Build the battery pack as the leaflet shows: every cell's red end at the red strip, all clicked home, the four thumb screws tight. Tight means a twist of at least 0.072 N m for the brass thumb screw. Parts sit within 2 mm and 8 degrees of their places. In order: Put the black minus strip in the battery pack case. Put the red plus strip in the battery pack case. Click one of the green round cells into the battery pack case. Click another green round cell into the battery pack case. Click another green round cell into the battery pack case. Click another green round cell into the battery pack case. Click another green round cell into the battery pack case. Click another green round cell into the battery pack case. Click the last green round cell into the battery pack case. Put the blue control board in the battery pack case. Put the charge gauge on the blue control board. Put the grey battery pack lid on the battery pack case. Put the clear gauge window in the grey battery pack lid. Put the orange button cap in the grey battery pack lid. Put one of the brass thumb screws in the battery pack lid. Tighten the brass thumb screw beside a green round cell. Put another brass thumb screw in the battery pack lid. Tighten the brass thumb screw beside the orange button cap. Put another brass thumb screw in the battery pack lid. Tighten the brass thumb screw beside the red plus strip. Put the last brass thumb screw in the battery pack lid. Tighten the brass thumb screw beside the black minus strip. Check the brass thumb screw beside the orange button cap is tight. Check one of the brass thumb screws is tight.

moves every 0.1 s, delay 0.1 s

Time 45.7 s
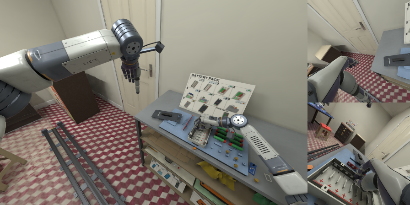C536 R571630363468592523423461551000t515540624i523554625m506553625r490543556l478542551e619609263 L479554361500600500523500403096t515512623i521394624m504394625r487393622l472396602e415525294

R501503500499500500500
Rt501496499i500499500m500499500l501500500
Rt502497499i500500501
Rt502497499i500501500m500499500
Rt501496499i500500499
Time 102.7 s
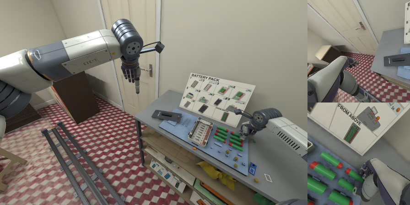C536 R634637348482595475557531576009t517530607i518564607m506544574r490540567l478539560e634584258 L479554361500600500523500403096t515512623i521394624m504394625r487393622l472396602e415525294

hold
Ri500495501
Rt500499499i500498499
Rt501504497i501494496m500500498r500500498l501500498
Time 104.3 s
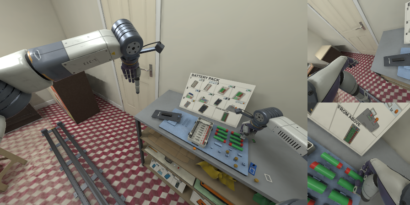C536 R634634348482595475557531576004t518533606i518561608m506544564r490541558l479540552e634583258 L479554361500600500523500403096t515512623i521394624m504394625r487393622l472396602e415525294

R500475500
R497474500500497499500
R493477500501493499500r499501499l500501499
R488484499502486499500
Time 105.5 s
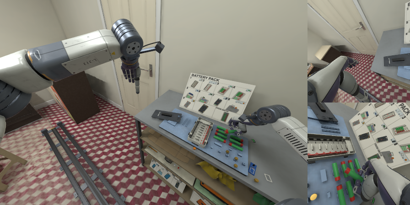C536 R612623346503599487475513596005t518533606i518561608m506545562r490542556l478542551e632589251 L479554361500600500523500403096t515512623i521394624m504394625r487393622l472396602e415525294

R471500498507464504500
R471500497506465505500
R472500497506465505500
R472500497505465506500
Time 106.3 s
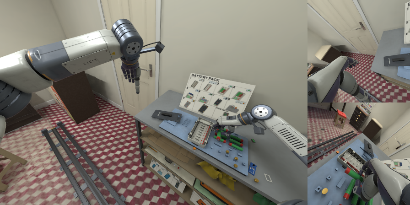C536 R590623345492600500407493535005t518533606i518561608m506545562r490542556l478542551e631588259 L479554361500600500523500403096t515512623i521394624m504394625r487393622l472396602e415525294

R473499498501465508500
R472500499500465508500
R473500500500465507500
R472500500499464507500
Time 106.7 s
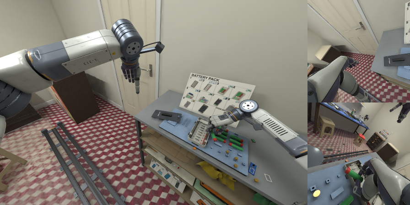C536 R580623344484599496401484495005t518533606i518561608m506545562r490542556l478542551e628588273 L479554361500600500523500403096t515512623i521394624m504394625r487393622l472396602e415525294

R471500500498465507500
R470500500497465507500e469513546
R471500500496465507500e471501544
R474500500495467505500e473494541
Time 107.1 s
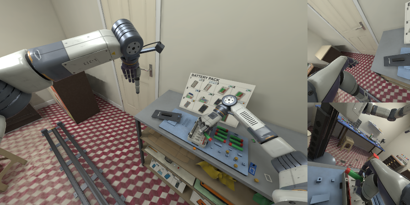C536 R569623344479596484417474451005t518533606i518561608m506545562r490542556l478542551e616593290 L479554361500600500523500403096t515512623i521394624m504394625r487393622l472396602e415525294

R475502500495470504500e476487538
R479507500496476503500e483483531
R484511500497481503500e487481525
R491513500498489502500e491488516
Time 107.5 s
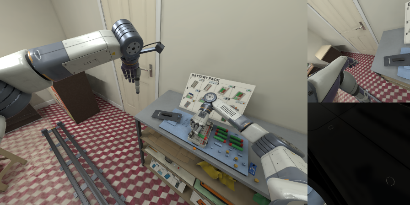C536 R561625343482594472440467427005t518533606i518561608m506545562r490542556l478542551e609587303 L479554361500600500523500403096t515512623i521394624m504394625r487393622l472396602e416525294

R496511500499495501500e495493508
R499508500e499497503
R500504500e501496502
Re502495501
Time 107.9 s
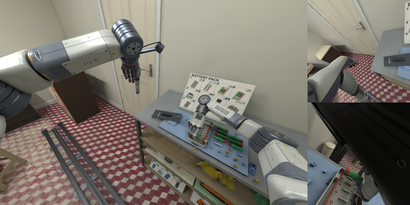C536 R559628343483594470444465425005t518533606i518561608m506545562r490542556l478542551e608585305 L479554361500600500523500403096t515512623i521394624m504394625r487393622l472396602e415525294

hold
Rt501511495i503488493r500501499
hold
hold
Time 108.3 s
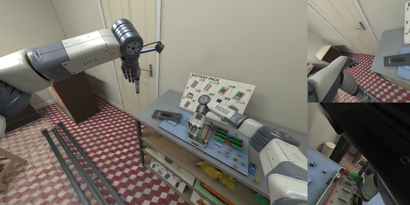C536 R559628343483594470444466425005t518533607i520560608m506545562r490543556l478542551e608584305 L479554361500600500523500403096t515512623i521394624m504394625r487393622l472396602e415525294

R499502500500499500500
R499503500
R498506500501499500500
R499508500
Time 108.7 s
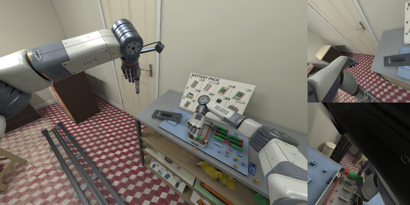C536 R559629343483594470444466424004t518533607i521560608m506545562r490543556l478542551e608585305 L479554361500600500523500403096t515512623i521394624m504394625r487393622l472396602e415525294

R499509500
R500507501
R499505501500500501500
R500505500
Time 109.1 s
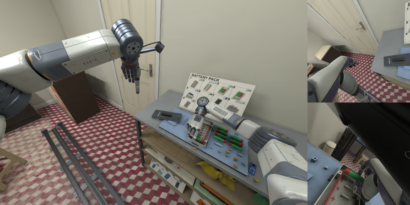C536 R559632344483594471445466424004t518533607i521560608m506545562r490543556l478542551e607586306 L479554361500600500523500403096t515512623i521394624m504394625r487393622l472396602e415525294

R500504500
hold
hold
R500501500
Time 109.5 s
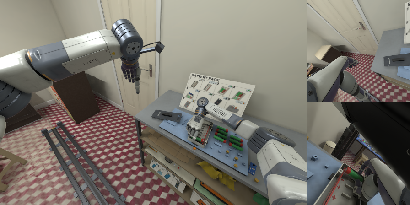C536 R559633344482594470445466424004t518533607i521560608m506545562r490543556l478542551e607586306 L479554361500600500523500403096t515512623i521394624m504394625r487393622l472396602e415525294

hold
Rt502511494i500490494
hold
Rt501506497i500495497
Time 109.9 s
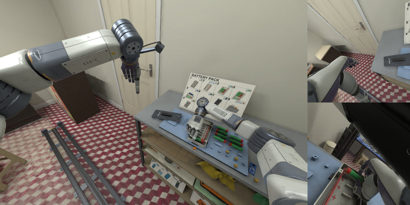C536 R559633344482594471445466424004t518533607i520560608m506545562r490543556l478542551e607586306 L479554361500600500523500403096t515512623i521394624m504394625r487393622l472396602e415525294

Rt499500500i501500500
Rt500498500i501502500
Rt500496501i501503500
Rt500497500
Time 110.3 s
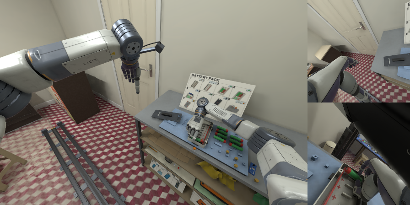C536 R559634344482594471445466424007t518531607i521562608m506545562r490543556l478542551e607586306 L479554361500600500523500403096t515512623i521394624m504394625r487393622l472396602e415525294

Ri499502500m500499504r500498502l501498502
R500499500t500500499m500499505r500498503
R500498500
R500495500i499501500m500500502r500500503l500500502
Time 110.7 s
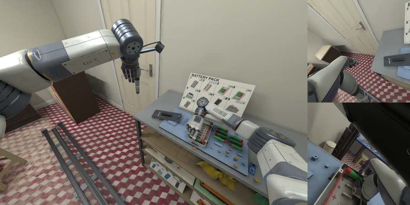C536 R559633344482594471445466424009t518529606i520564608m506544567r490541558l479540553e607586305 L479554361500600500523500403096t515512623i521394624m504394625r487393622l472396602e415525294

R501491500501500499500t499501500m500500504r500500504l500500502
R503491500503500499500i498500500m500500505l500500504
R505494500505500498500m500500505r500500504
R508497500507501497500m500500503r500500502l500500503
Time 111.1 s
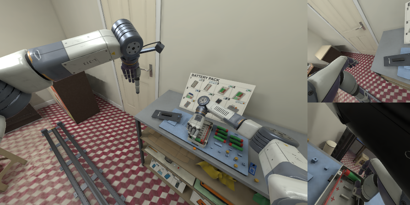C536 R560630344484595474444469423009t517530606i518564608m506544572r490541563l478540556e609585304 L479554361500600500523500403096t515512623i521394624m504394625r487393622l472396602e415525294

R510499500509502495500m500500502r500500502
R511500499509502495500r500500502l500500502
R509502499507501496500e511491492
R506504500504501498500l501500501
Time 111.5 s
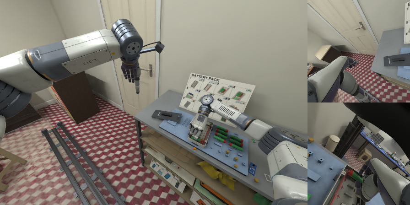C536 R564631344489598485441481421008t517530606i518564608m506544574r490541565l478540559e613582301 L479554361500600500523500403096t515512623i521394624m504394625r487393622l472396602e415525294

R502506501l501499501
R500508501
R500509500
R500510500
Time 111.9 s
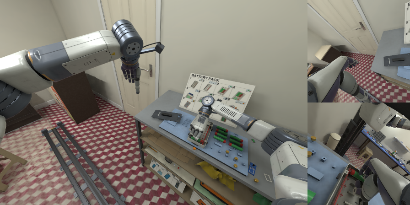C536 R564633344489598486441483421007t517530606i518562605m506544574r490541566l479539560e614582301 L479555361500600500523500403096t515512623i521394624m504394625r487393622l472396602e415525294

Ri499502503
R501508500
Ri499503505
Ri499504505
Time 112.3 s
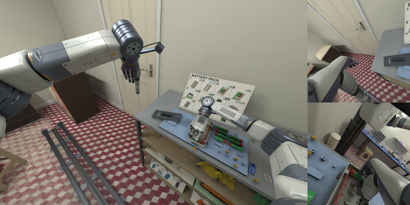C536 R564633345489598486441482421007t517530606i518562605m506544574r490541566l479539560e614582301 L479555361500600500523500403096t515512623i521394624m504394625r487393622l472396602e416525294

Ri498504506
Ri498505506
Ri498505506
Ri498506506
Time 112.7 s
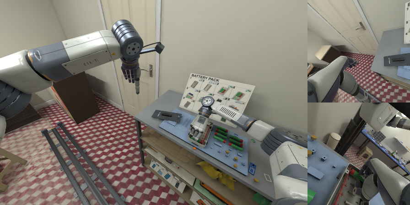C536 R565633345489598486441482421007t517530606i518563606m506544574r490541566l479539560e614582301 L479555361500600500523500403096t515512623i521394624m504394625r487393622l472396602e415525294

Ri498506507
hold
R500508500i498507507
R500509500
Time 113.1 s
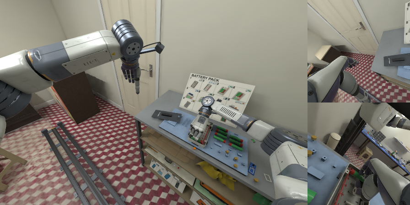C536 R565633345489598486441482421007t517530606i518563607m506544574r490541566l479539560e614582301 L479554361500600500523500403096t515512623i521394624m504394625r487393622l472396602e415525294

R500510500
Ri498507505
Ri498507505
Ri498508505
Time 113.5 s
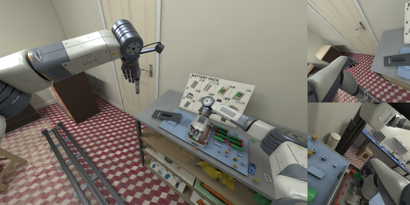C536 R565633345489598486441482421008t517530606i518563608m506544574r490541566l479539560e614582301 L479554361500600500523500403096t515512623i521394624m504394625r487393622l472396602e415525294

hold
hold
hold
R499507499
R499505499i498508505
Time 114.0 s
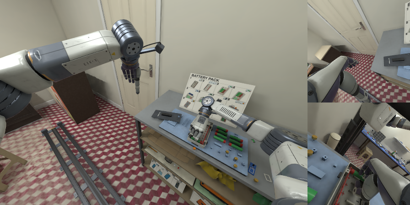C536 R565633345489598486441482421008t517530606i518564608m506544574r490541566l479539560e614582301 L479554361500600500523500403096t515512623i521394624m504394625r487393622l472396602e415525294

R500499500501501499500
R501493500501503499500
R504487500501508499500
R508484501502514499500i500500499
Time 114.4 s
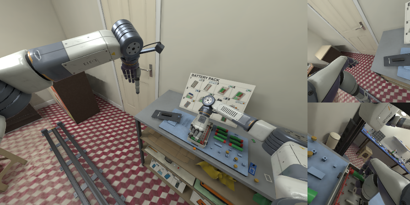C536 R565631344490599487437484424012t517530606i516571613m506544574r490541566l479539560e615581299 L479555361500600500523500403096t515512623i521394624m504394625r487393622l472396602e415525293

R512485502503521498500i501494496
R515490503503526497500i501494496
R518495505502531496500i501496497
R520499506502534496500
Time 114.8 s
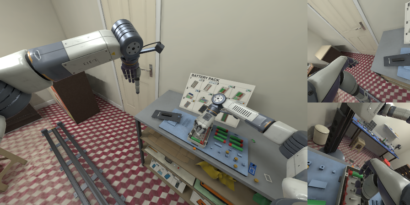C536 R572626346491599495412490453009t517530606i517565608m506544574r490541566l479539560e623576291 L479554361500600500523500403096t515512623i521394624m504394625r487393622l472396602e415525294

R521500505502536495500
R521500505502536495500
R520499505501536494500
R520500506501536494500
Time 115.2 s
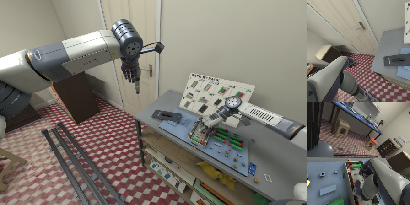C536 R579626349497600499400496494009t517530606i518565608m506544574r490541566l479539560e631567279 L479554361500600500523500403096t515512623i521394624m504394625r487393622l472396602e415525294

R520500507500537494500
R521501507499537495500
R521500507499537495500
R521500506498536495500
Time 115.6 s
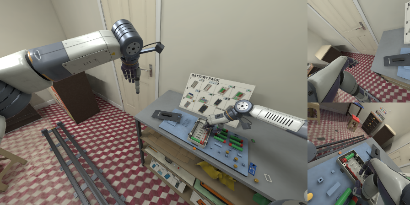C536 R587627351504600498410504543009t517530606i518565608m506544574r490541566l479539560e635558270 L479555361500600500523500403096t515512623i521394624m504394625r487393622l472396602e415525294

R520499507497536495500
R521500507496536496500
R521500508496536496500
R522500508496537497500
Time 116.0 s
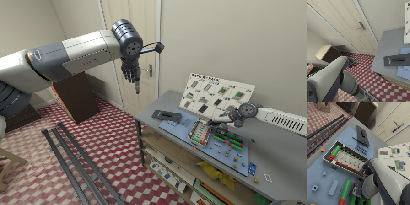C536 R597626354507599489445513583009t517530606i518565608m506544574r490541566l479539560e636554267 L479555361500600500523500403096t515512623i521394624m504394625r487393622l472396602e415525294

R521500507495537497500
R521501507495537498500
R522501507495537498500
R522501508495537499500
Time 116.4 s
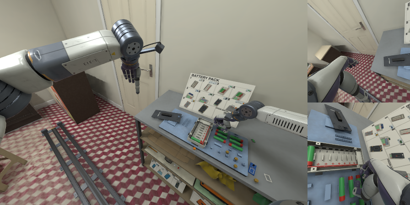C536 R604626356503598481485519597009t517530606i518565608m506544574r490541566l479539560e636554267 L479555361500600500523500403096t515512623i521394624m504394625r487393622l472396602e415525294

R523500508494537500500
R522500507494536501500
R521501506495534501500
R520502506496531501500
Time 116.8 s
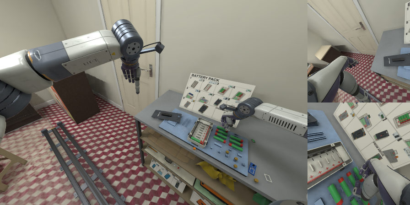C536 R612626359491596475532527591009t517530606i518565608m506544574r490541566l479539560e635558270 L479555361500600500523500403096t515512623i521394624m504394625r487393622l472396602e415525294

R516507505496526501500
R513512503497520501500
R507514502498512501500
R504512501
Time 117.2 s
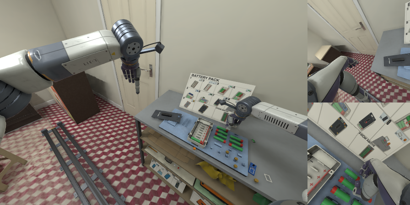C536 R617630360482595475556531577009t517530606i518565608m506544574r490541566l479539560e634562273 L479555361500600500523500403096t515512623i521394624m504394625r487393622l472396602e415525294

R500508500500501500500
hold
hold
R500501500
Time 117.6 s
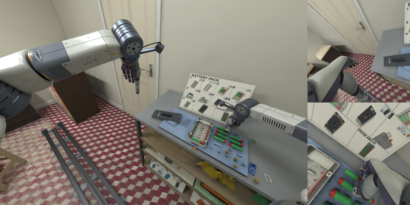C536 R617632360481595475556531577009t517530606i518565608m506544574r490541566l479539560e634563274 L479555361500600500523500403096t515512623i521394624m504394625r487393622l472396602e415525294

hold
hold
hold
R500501500
R501502499500501500500
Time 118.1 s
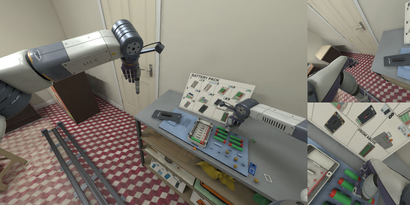C536 R617633360481595475556531577009t517530606i518565608m506544574r490541566l479539560e634563274 L479555361500600500523500403096t515512623i521394624m504394625r487393622l472396602e415525294

R501506499
R501509498
R501511499
R501509499
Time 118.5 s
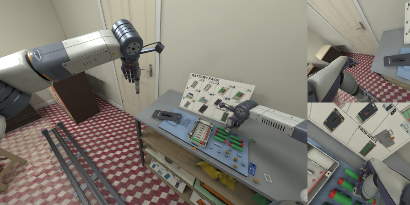C536 R618636360481595475557531576009t517530606i518565608m506544574r490541566l479539560e634563274 L479555361500600500523500403096t515512623i521394624m504394625r487393622l472396602e415525294

R500506500
hold
hold
Rt500503500i500495500
hold
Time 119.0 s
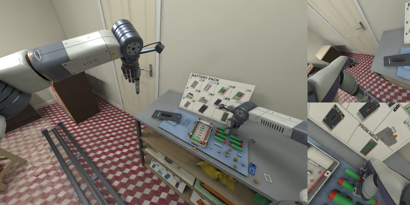C536 R618637360481595476557531576008t517530606i518564607m506544574r490541566l479539560e634563274 L479555361500600500523500403096t515512623i521394624m504394625r487393622l472396602e415525294

hold
Rt500500499i500499499
Rt501504497i501495497m500500498r500500498l500501498
Rt502509495i502491495m500500497r500500497l501500497
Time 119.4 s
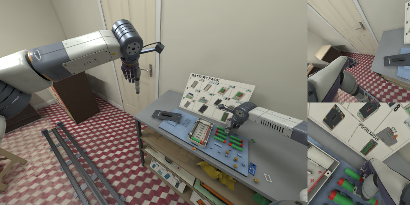C536 R618637360481595475557531576005t517532606i518561607m506544574r490541566l479539560e634564274 L479555361500600500523500403096t515512623i521394624m504394625r487393622l472396602e415525294

Rt501510495i502490495m500500497l501500497
Rt501511495i502489495m500500497r500500497l501500497
Rm500500497r500500497
Rm500500497l500500498
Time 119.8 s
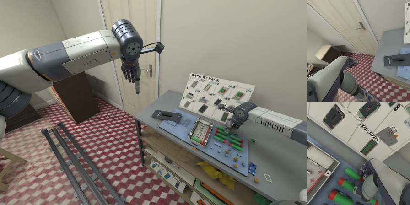C536 R618637360481595475557531576005t518532606i518561607m506544570r490541562l479539556e634563274 L479555361500600500523500403096t515512623i521394624m504394625r487393622l472396602e415525294

Rm500500497r500500497l500500498
hold
R500500500m500500497r500501497l500501498
R500498500
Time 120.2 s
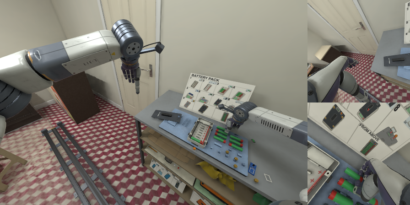C536 R618637360481595475557531576005t518532606i518561608m506544566r490541558l479540553e634563274 L479555361500600500523500403096t515512623i521394624m504394625r487393622l472396602e415525294

R500495500
R500489500i502488494m500501498r500501499l500501499
R500483500
R500476500
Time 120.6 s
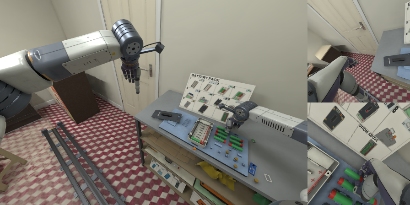C536 R618633359481595475557531576005t518532606i518561608m506545563r490542557l478541552e634562273 L479555361500600500523500403096t515512623i521394624m504394625r487393622l472396602e415525294

R497473499r499501499l500501499
R493473498
R484480494501500499500
R473489490502501499500
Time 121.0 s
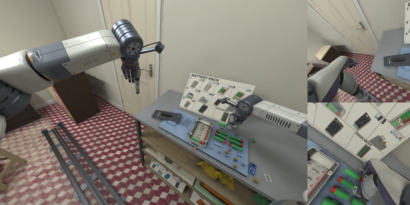C536 R616624359481595476557531576005t518532606i518561608m506545563r490543556l478542551e635559272 L479555361500600500523500403096t515512623i521394624m504394625r487393622l472396602e415525294

R461496486503501499500
R452499482504500499500
R446500480505500499500
R443500479505500499500
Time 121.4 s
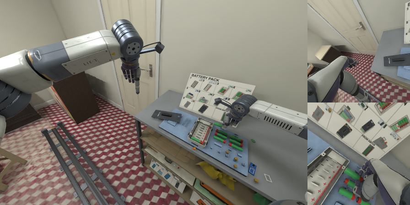C536 R598623352483597482558525577005t518532606i518561608m506545563r490543556l478542551e635558271 L479555361500600500523500403096t515512623i521394624m504394625r487393622l472396602e415525294

R443501479505500499500
R446501480504500499500e495514516
R453505483503500500500e493515517
R464509488503500500500e492516516
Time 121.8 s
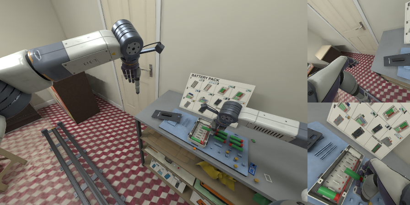C536 R579623345485598487559519579005t518532606i518561608m506545563r490543556l478542551e633564276 L479554361500600500523500403096t515512623i521394624m504394625r487393622l472396602e415525294

R477514491
R489513496
R496509498500500500500
R499505500
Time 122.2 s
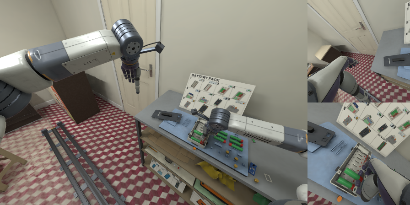C536 R571628342485598489559518579005t518532606i518561608m506545563r490543556l478542551e631568279 L479554361500600500523500403096t515512623i521394624m504394625r487393622l472396602e415525294

hold
R500501500
hold
hold
hold
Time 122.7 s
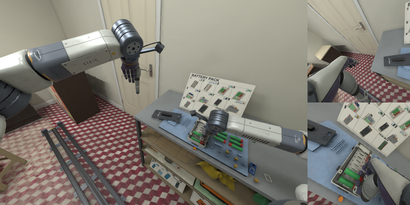C536 R570628342485598489559518579005t518532606i518561608m506545563r490543556l478542551e631568279 L479554361500600500523500403096t515512623i521394624m504394625r487393622l472396602e415525294

hold
R500501500
R501503499
R501507498
R501509498500499500500
R500509499
